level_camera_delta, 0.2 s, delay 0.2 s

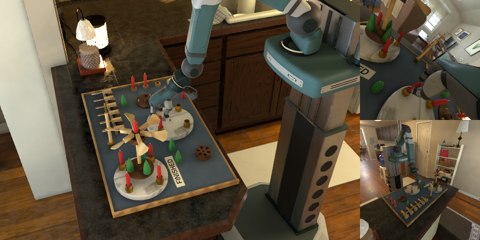R -87 990 1180, -5 100 -1, -99 -5 -15, 5, tips 16 32 124, 16 59 126, 7 45 63. Base. Camera 2008, -1 65 76, 100 1 0

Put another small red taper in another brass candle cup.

R500493501500500500507t500495500i500506500m500499506 B500500500
